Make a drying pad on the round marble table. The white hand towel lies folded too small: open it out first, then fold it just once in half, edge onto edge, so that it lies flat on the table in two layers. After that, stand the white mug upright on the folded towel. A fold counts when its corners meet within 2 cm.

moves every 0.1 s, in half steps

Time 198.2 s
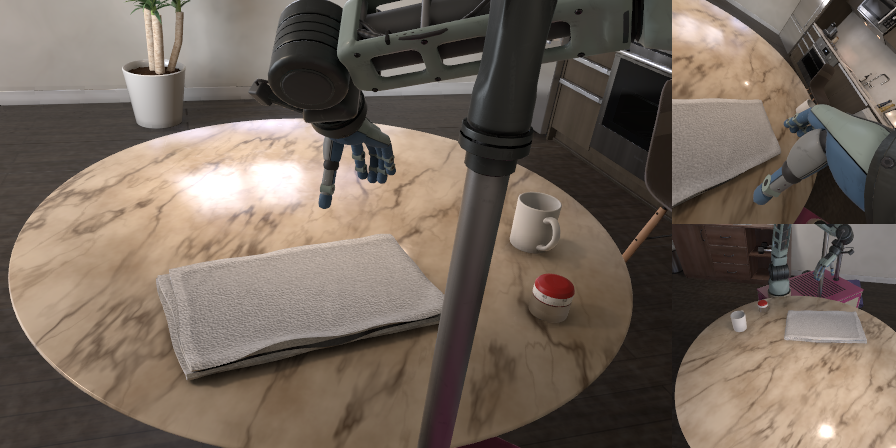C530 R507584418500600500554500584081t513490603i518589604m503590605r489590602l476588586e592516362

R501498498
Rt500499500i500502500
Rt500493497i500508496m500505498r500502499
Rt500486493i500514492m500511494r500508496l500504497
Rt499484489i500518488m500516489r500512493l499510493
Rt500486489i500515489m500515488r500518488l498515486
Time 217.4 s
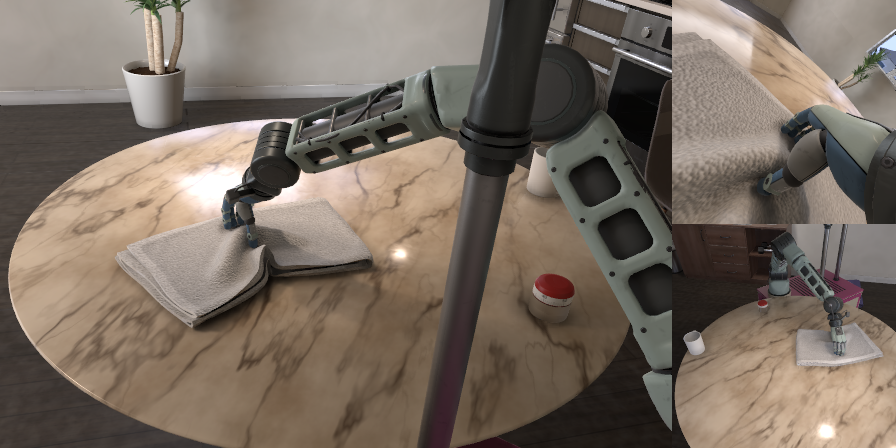C530 R463640483500600500437500578067t513499604i517577605m504580605r490574602l477575592e567553421

R489450495500496500500t501520500i500491500m500495500r500499500
R475456489500492500500t502533497i500483499m500490500r500498500l500499500
R455472484500482500500t502535492i500480498m500488499r500496500l500497500e495524521
R447490484502476501500t499494500i500499500m500496500r500495500l500496500e488534526
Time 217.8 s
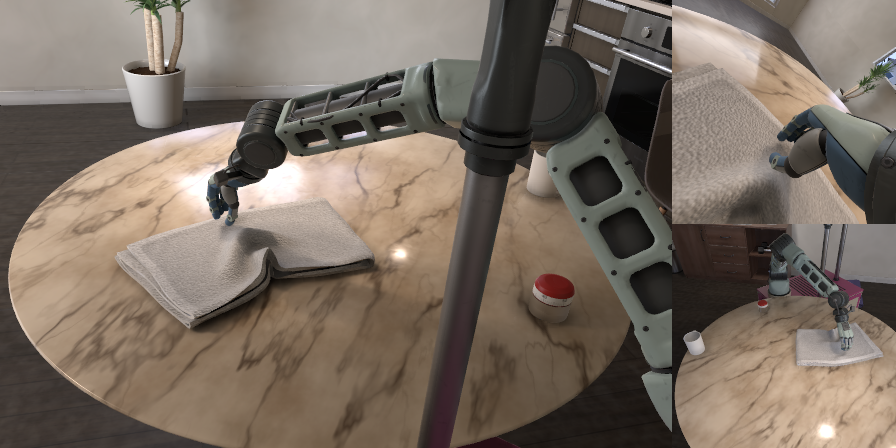C530 R457633481500600500432500573025t514528602i517561605m504571605r490572602l477573592e568555423

R470498490t499490502i500499501m500492501r500488500l500489500
Rt499495502i500499501m500499501
R501496498t501519495i500489498m500496499
Rt500499500i500499500m500494500
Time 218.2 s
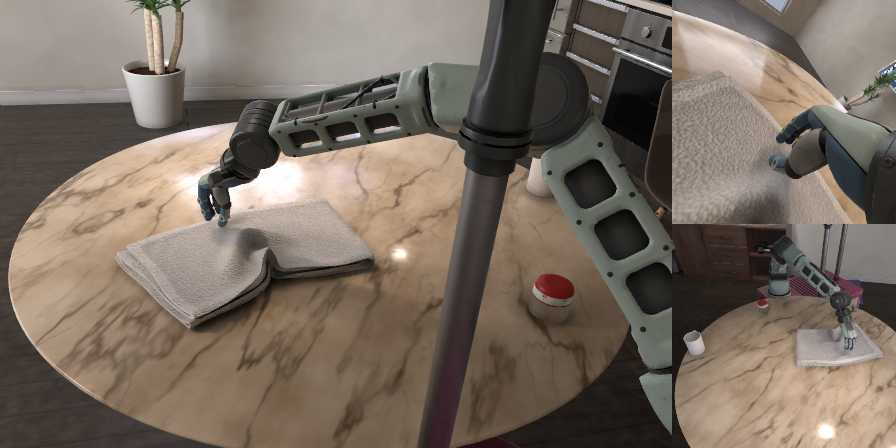C530 R453633480500600500427499569017t513530602i517555604m504565605r490560602l477562592e566557424

R498498496500498500500m500495500
R482498491500492500500m500496500
R461498486500484500500m500498500
R438500479500474500500
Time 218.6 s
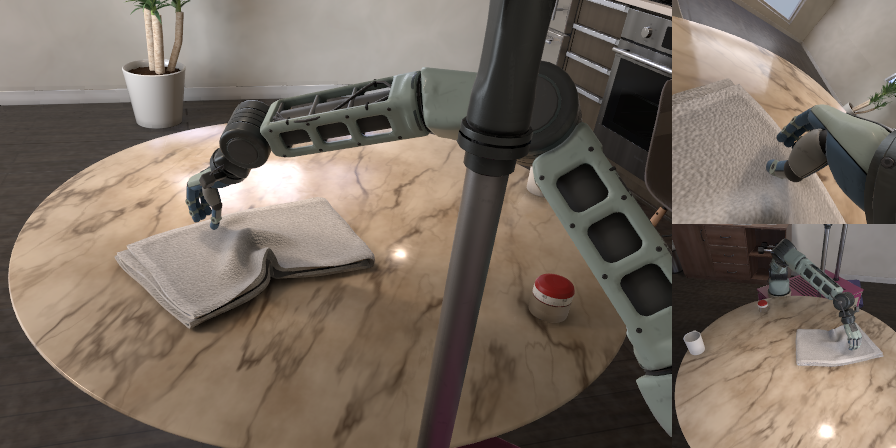C530 R447633478500600500421500562028t513520604i517559605m504560605r490560602l477562592e564560426

R423500476502468501500
R415500475502464501500
R413500473500464500500
R417500474500466500500
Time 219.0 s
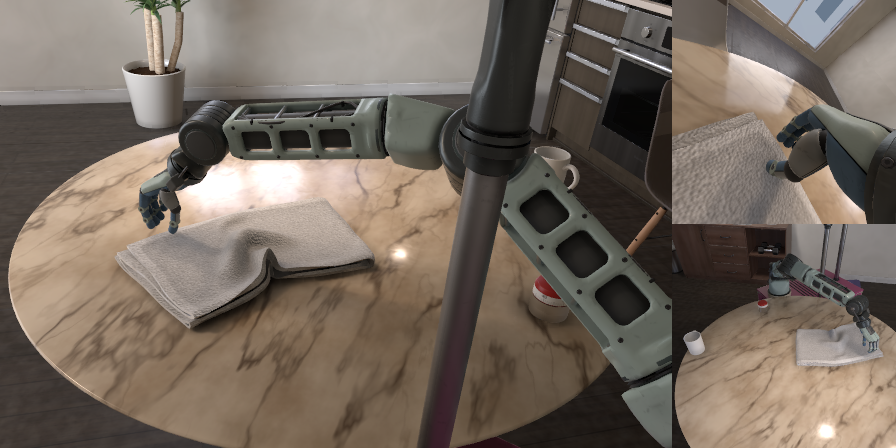C530 R428634473500600500408500539028t513519604i517559606m504560605r490560602l477562592e553576430

R426498476502470501500
R446498483502476501500
R464500488500484500500
R480498493500492500500
